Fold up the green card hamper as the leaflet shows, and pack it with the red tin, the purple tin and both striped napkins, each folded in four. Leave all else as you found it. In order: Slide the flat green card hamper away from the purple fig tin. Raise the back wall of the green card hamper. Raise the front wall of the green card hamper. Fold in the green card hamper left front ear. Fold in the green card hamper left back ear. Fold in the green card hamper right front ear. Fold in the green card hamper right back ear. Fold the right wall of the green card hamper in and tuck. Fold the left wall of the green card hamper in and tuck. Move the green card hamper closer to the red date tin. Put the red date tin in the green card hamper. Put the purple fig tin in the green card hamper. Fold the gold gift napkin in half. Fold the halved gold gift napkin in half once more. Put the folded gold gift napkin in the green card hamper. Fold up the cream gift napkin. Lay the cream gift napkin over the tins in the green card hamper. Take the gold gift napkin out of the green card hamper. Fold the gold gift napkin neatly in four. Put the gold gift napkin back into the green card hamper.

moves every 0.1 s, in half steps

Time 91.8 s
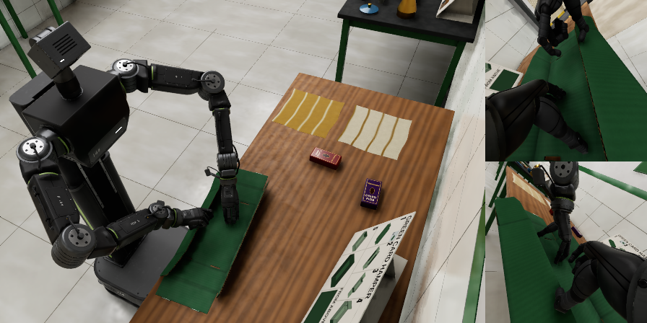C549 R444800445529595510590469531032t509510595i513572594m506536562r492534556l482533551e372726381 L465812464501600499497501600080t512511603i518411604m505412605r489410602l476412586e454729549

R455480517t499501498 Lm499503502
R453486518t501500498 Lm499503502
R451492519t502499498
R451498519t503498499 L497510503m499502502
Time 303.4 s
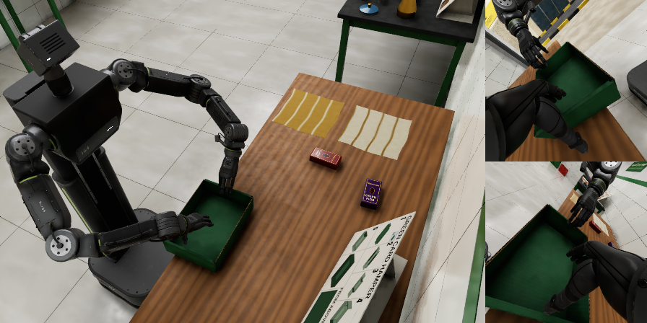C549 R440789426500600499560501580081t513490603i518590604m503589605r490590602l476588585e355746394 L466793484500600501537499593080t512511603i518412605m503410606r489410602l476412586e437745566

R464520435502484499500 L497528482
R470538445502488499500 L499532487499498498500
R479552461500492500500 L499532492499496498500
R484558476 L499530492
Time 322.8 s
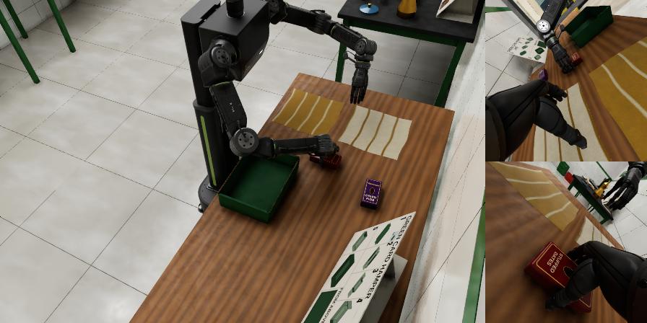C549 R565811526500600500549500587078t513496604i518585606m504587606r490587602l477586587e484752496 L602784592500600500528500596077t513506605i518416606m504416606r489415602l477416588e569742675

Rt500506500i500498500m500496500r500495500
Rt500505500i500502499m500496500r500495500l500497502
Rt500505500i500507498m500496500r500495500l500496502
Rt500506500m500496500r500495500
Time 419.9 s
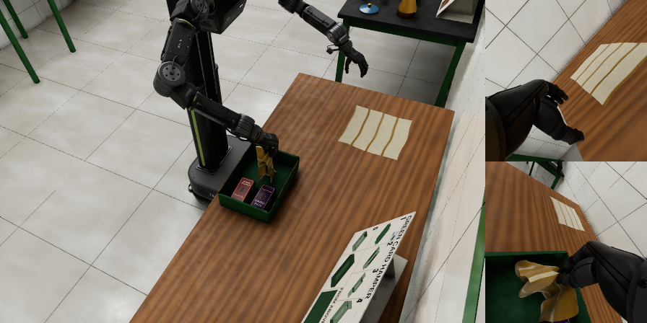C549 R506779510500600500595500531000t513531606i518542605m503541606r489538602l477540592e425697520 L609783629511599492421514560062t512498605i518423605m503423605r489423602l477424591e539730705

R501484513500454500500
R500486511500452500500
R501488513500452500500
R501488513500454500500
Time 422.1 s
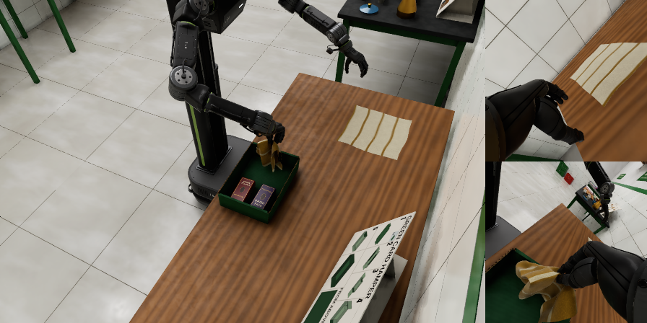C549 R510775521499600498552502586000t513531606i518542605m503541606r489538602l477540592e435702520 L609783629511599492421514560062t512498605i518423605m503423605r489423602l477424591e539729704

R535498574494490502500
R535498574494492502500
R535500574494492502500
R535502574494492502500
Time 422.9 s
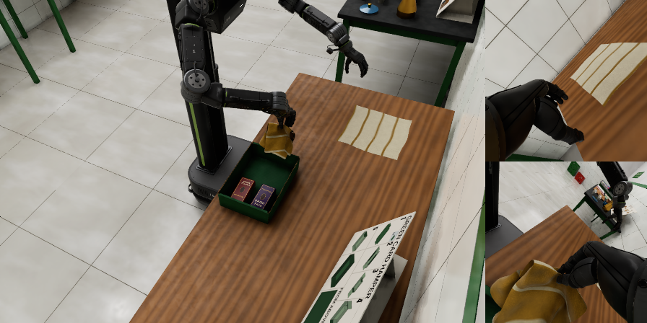C549 R522777543496600492545509589000t513531606i518542605m503541606r489538602l477540592e445707522 L609783629511599492421514560062t512498605i518423605m503423605r489423602l477424591e539729704

R533526569494500502500
R531528570494500502500
R531528570493500503500
R533526569493500503500
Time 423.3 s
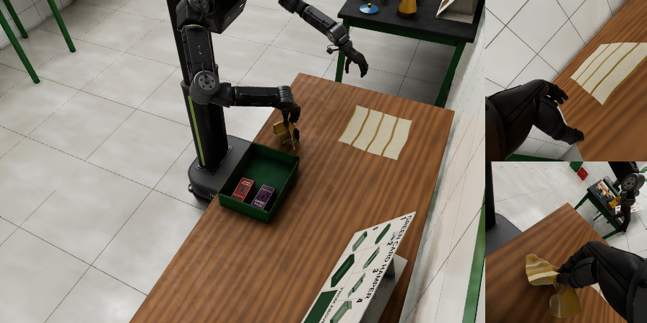C549 R527782554494599488545513588000t513531606i518542605m503541606r489538602l477540592e452711525 L609783629511599492421514560062t512498605i518423605m503423605r489423602l477424591e539729704

R534524571493500503500
R534522571493500503500
R534522571493500503500
R531522570493500503500
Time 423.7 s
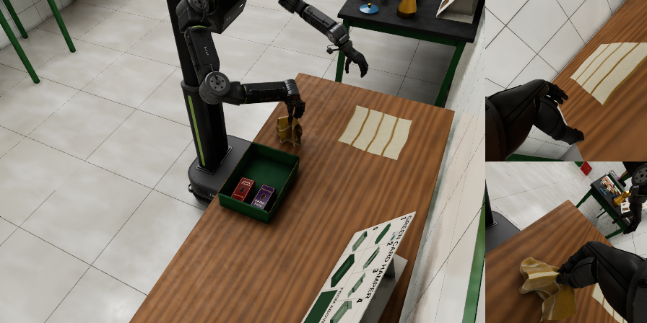C549 R533786565492598484545518588000t513531606i518542605m503541606r489538602l477540592e460716529 L609783629511599492421514560062t512498605i518423605m503423605r489423602l477424591e539729704

R533522569493500503500
R531524570493500503500
R533528569493500503500
R530534568493500503500e558520546
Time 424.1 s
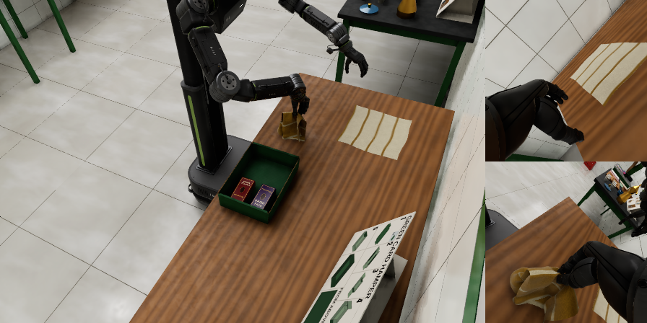C549 R538790575490598481544522587000t513531606i518542605m503541606r489538602l477540592e468720535 L609783629511599492421514560062t512498605i518423605m503423605r489423602l477424591e539729704

R530538566491500504500
R530538561491500504500
R528540562491500504500
R528542562491500504500
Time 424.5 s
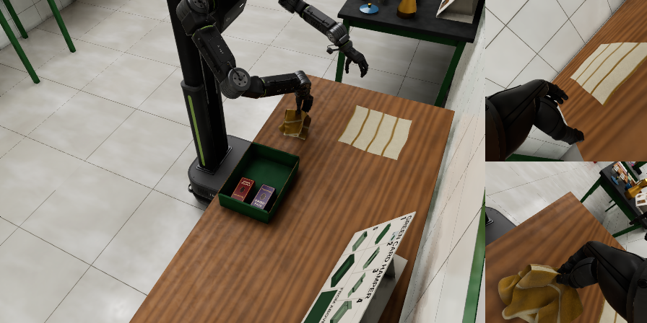C549 R543797585487596476544527586000t513531606i518542605m503541606r489538602l477540592e477723544 L609783629511599492421514560062t512498605i518423605m503423605r489423602l477424591e539729704

R527544560492500501500
R526546556492500501500
R523544553494500502500
R521542550494500502500
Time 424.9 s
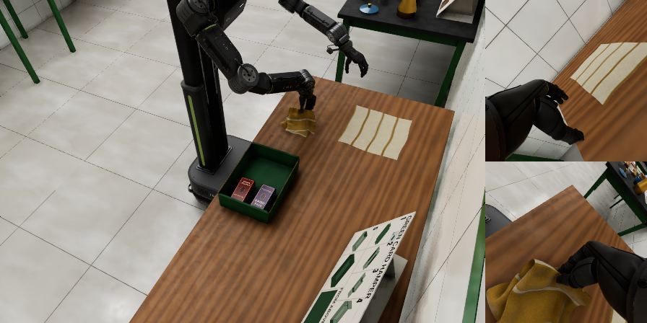C549 R548805594485595472543532585000t513531606i518542605m503541606r489538602l477540592e484726554 L609783629511599492421514560062t512498605i518423605m503423605r489423602l477424591e539729705

R519536544494500502500
R516532537
R509520524
hold
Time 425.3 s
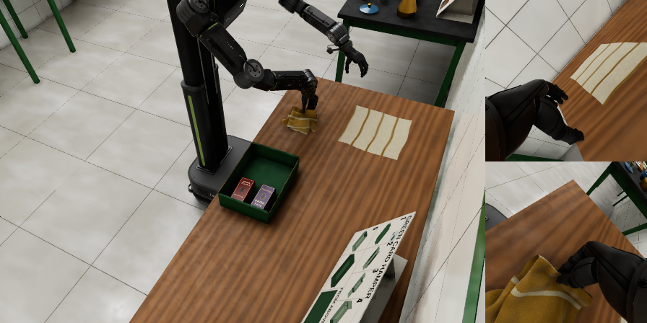C549 R550809599484594470543534584000t513531606i518542605m503541606r489538602l477540592e489728563 L609783629511599492421514560062t512498605i518423605m503423605r489423602l477424591e539729705

hold
R497500499499500498500
hold
hold
L493500494502504499500t500499500i500502500m500503500r500502500l500504501
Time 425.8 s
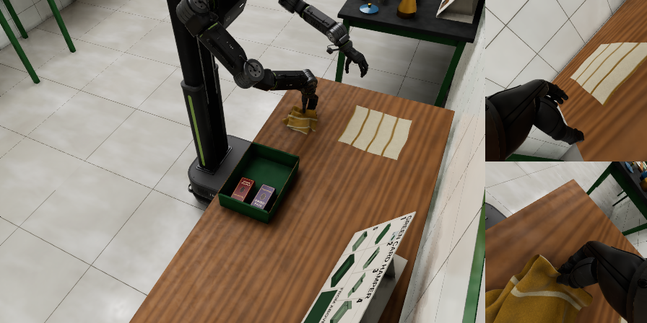C549 R550810600485594470543534584000t513531606i518542605m503541606r489538602l477540592e489728564 L609783629511599492421514560062t512498605i518423605m503423605r489423602l477424591e539729705

L489502487502512499500t500493500i500508500m500508500r500508500l500509501
L481504479502522499500t500489500i500511500m500512500r500512500
L477506474504530499500t500490500i500509500m500505500r500506500l500506500
L473508470504536499500t500497500m500505500r500505500l500502500
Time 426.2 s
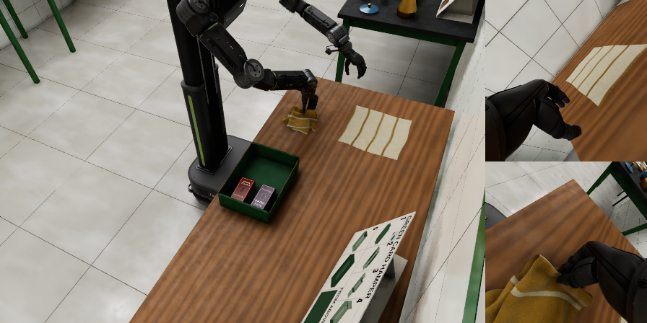C549 R550810600485594470543534584000t513531606i518542605m503541606r489538602l477540592e489728564 L607784627510599492427513567043t513489605i518434605m503433605r489433602l477433592e540729704

L472508466506538498500t500497500i500502500
L469510463504540500500i500502500
L468510461504542500500t500499500i500501500
L466510462506544500500t500499500
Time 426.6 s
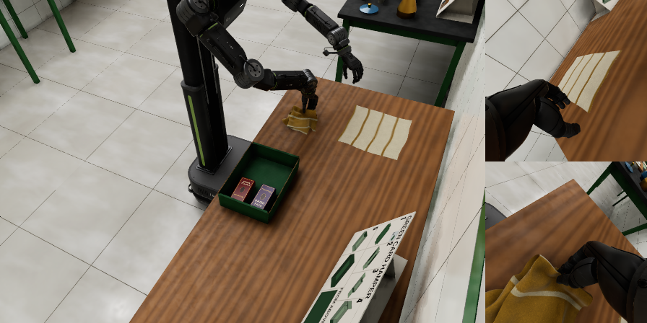C549 R550810600485594470543534584000t513531606i518542605m503541606r489538602l477540592e489728564 L603786621509599493444511582038t513486605i518436606m503436605r489435602l477433592e543726702

L466510462506544498500
L466510462506544498500
L466510462504544500500
L466510462504544500500
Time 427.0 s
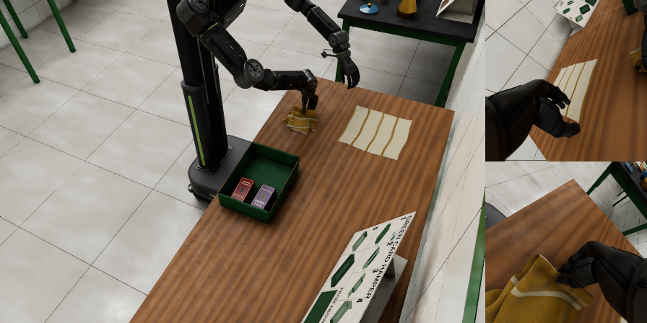C549 R550810600485594470543534584000t513531606i518542605m503541606r489538602l477540592e489728564 L598788615508599494465509593037t513486605i518436606m503436605r489435602l477433592e546724698

L466510462504544500500
L466510462504544499500
L468510461506544498500
L468510461506542498500
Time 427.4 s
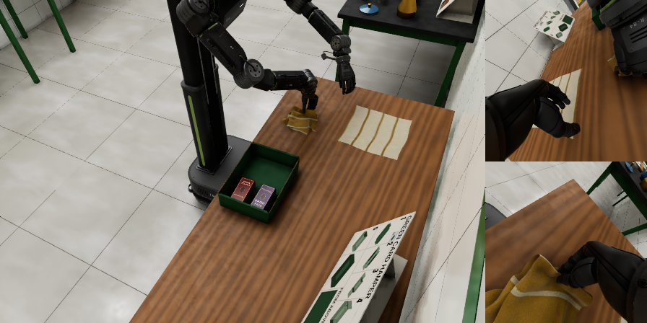C549 R550810600485594470543534584000t513531606i518542605m503541606r489538602l477540592e489728564 L593790609507600494489506599037t513486605i518436606m503436605r489435602l477433592e547724691

L466510462506542498500
L466510462506542498500
L467510464506542500500
L469510465504540500500
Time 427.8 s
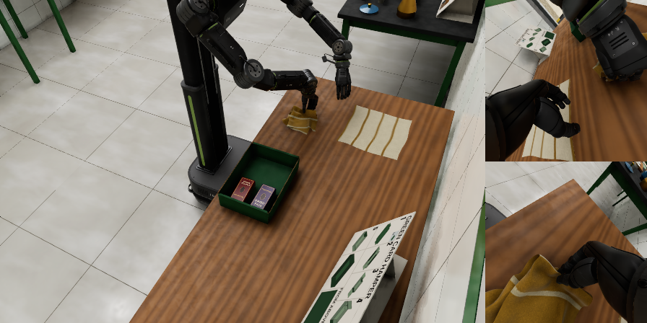C549 R550810600485594470543534584000t513531606i518542605m503541606r489538602l477540592e489728564 L588792603507600496512503599037t513486605i518436606m503436605r489435602l477433592e547724683

L473508468504536500500
L476506471504532499500
L478506476504526499500
L482504481504522499500
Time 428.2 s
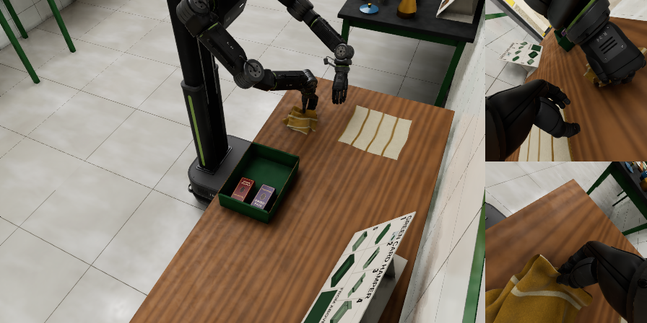C549 R550810599485594470543534584000t513531606i518542605m503541606r489538602l477540592e489728564 L584793598506600497530501595037t513486605i518436606m503436605r489435602l477433592e547723674

L484502487502516499500
hold
L492498497500506500500
L496498500
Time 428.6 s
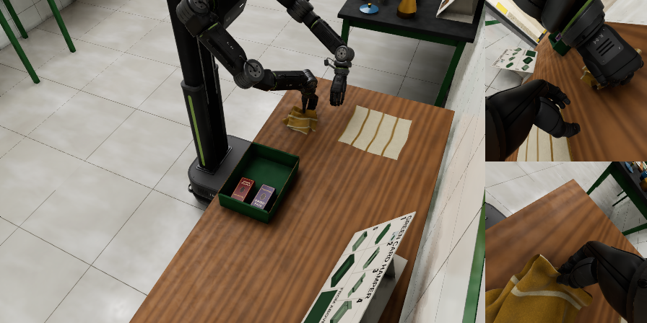C549 R550810599485594470543534584000t513531606i518542605m503541606r489538602l477540592e489728564 L583794596506600497537500593037t513486605i518436606m503436605r489435602l477433592e547723671

hold
hold
hold
R498496501t501514495i499495498m501498498r500502501l499502500
R499492503504500499500t500502498i499506501m500508500r500508501l498510501
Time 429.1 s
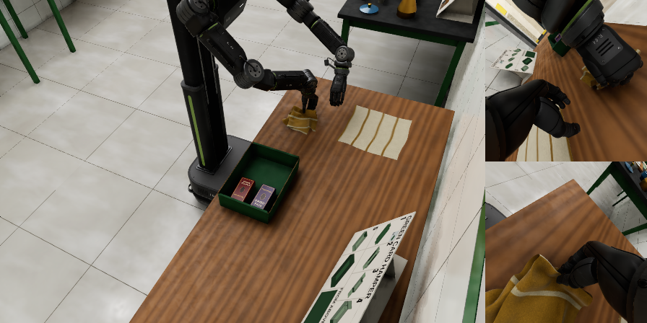C549 R550810600485594470543534584000t513531606i518542605m503541606r489538602l477540592e489728564 L583794596506600497538500593037t513486605i518436606m503436605r489435602l477433592e547723671

R500490504506500498500t500488499i500517501m500515500r499521501l498520501
R500490504507500497500t500483499i500520501m500518500r500521500l501523500
R499490503505500496500i500518499m501514500r501514499l502516499
R499490503505500496500m501510500r501509499
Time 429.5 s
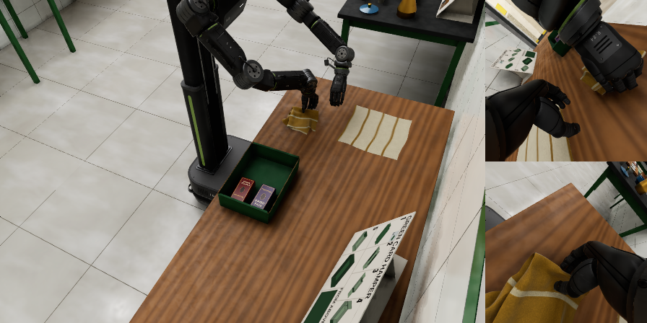C549 R551808600486595473543531585030t512517605i518561606m503559606r489560603l476564593e488728563 L583794596506600497538500593037t513486605i518436606m503436605r489435602l477433592e547723671

R497482503507500495500i500504499l501503499
R495474504510500494500
R489462504516500492500
R479456506520500490500
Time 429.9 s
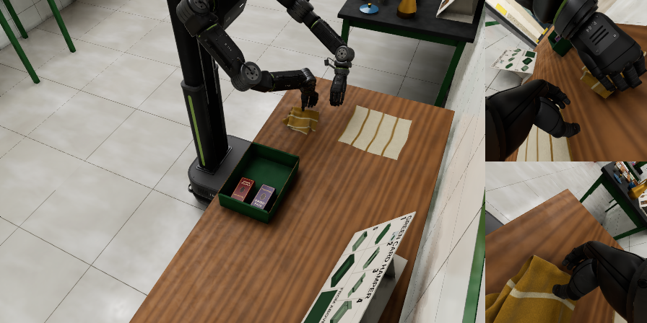C549 R551805601489597477544525586038t512514604i518564606m504565606r490564602l477566592e486728559 L583794596506600497538500593037t513486605i518436606m503436605r489435602l477433592e547723671

R466458507524500489500
R455462506524500489500
R447472507522500490500
R447478507518500491500
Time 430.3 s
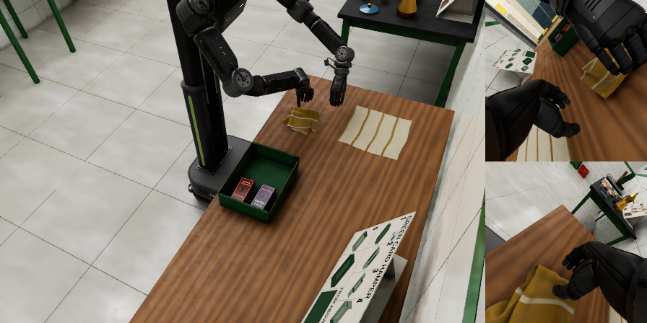C549 R545799602495599489545512588038t512514604i518565606m504565606r490565602l477567592e477729551 L583794596506600497538500593037t513486605i517436606m503436605r489435602l477433592e547723671

R450486509517500494500
R455488506513500495500
R462492506511500496500e469500475
R471492503509500496500
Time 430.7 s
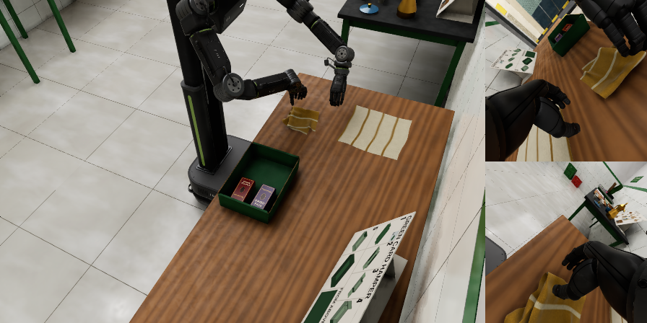C549 R538797604499600497546503589038t512514604i518565606m504565606r490565602l477567592e470730546 L583794596506600497538500593037t513486605i518436606m503436605r489435602l477433592e547723671

R480496503
R488496502
hold
hold
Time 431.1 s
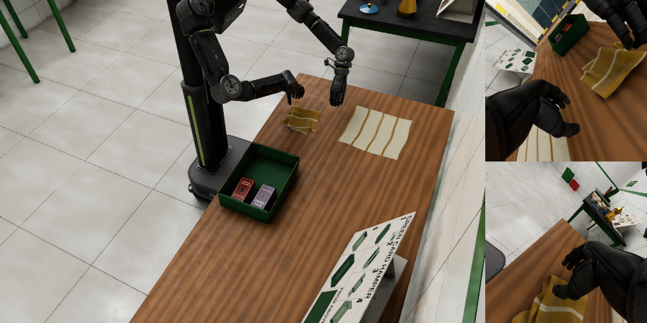C549 R536796604500600500546500589038t512514604i518565606m504565606r490565602l477567592e468730545 L583794596506600497538500593037t513486605i518436606m503436605r489435602l477433592e547723671

hold
R503504501498496501500t500503501i500497500m500496500r500497500l500497500 L487502501500498500500t500497500i500503500m500503500r500503500l500503500
R509510501498492501500t500504500i500498500m500498500l500496500 L478508500499498503500t500496500m500501500l500504500e498502505
R515516501494490502500t501509499i500495499m500497499 L466514500500496504500t501491498i500505499m500503499r500503500
R519520499494488502500t500502500i500498500 L456520502498496507500t500498500i500501500m500501500
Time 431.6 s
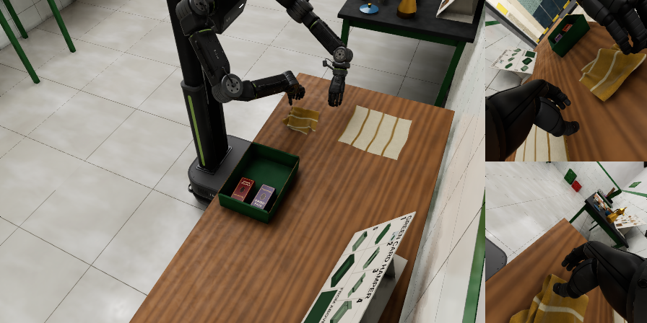C549 R537798604499600499543501590031t513518604i518562605m504562605r490562602l477563592e470730546 L580795596505600497537501593030t513482604i517439605m503438605r490438602l477437592e547724672

R523524500493484503500 L449524502498496507500m500501500
R523528500493482503500 L444524500497496508500
R520532501493486503500 L442524499497496508500m500501500
R513532501494490500500 L442526501497496508500
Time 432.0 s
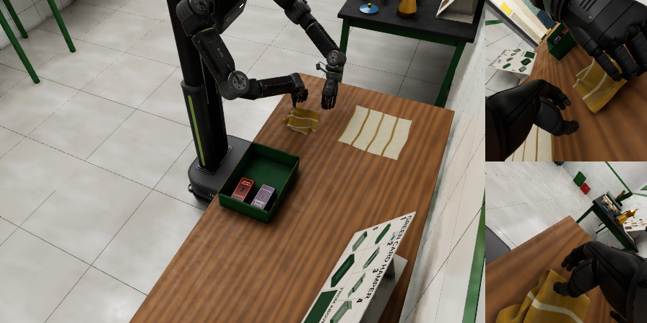C549 R541802603498600495535505594030t513518605i518561605m504561605r490562602l477563592e475730550 L572799596501600496535503594030t513482605i517439605m503439605r490439602l477437592e544727675

R506534500 L447532501498496507500
R502532499 L453536501498496505500
R500530500 L462540502497498503500
R500526500 L473540502
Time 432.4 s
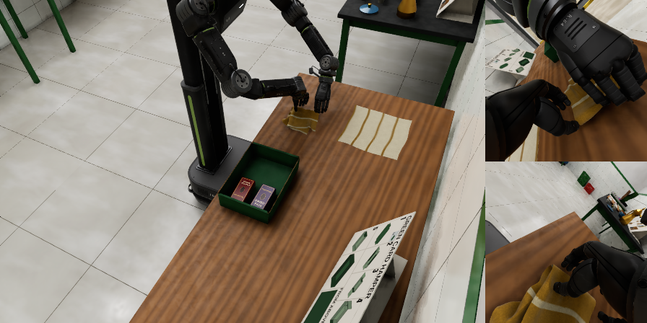C549 R542808603498600493533507594030t513518605i518561605m504561605r490562602l477563592e477731554 L565805596498600495532506594030t513482605i517439605m503439605r490439602l477437592e541731677

R498524501 L482538503
R498520501 L490534502498500501500
R498516501500500500500 L494528502
R498512501 L496522501
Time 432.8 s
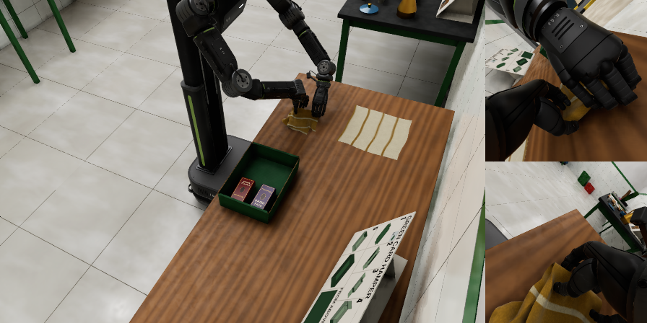C549 R542811603498600493533507594030t513518605i518561605m504561605r490562602l477563592e478733556 L563811596497600494532507594030t513482605i517439605m503439605r490439602l477437592e538733674

L496512501
hold
hold
R498500501
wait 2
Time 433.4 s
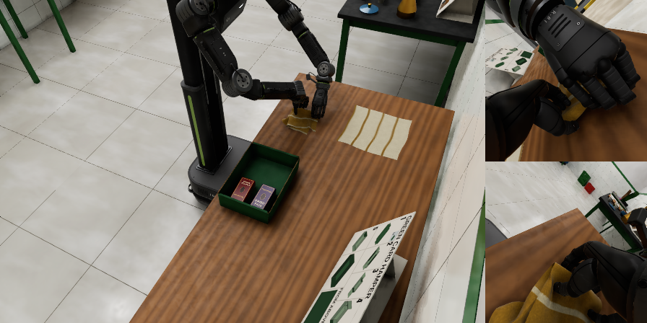C549 R542813603498600493533507594030t513518605i518561605m504561605r490562602l477563592e478733557 L562812596498600494532507594030t513482605i517439605m503439605r490439602l477437592e537733673

Lt500500499
hold
hold
L499498503
Lt500500501
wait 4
Rt500503500i500497500m500498501r500497500l500497500 Lt500496500i500503500m500502500r500503500l500503500
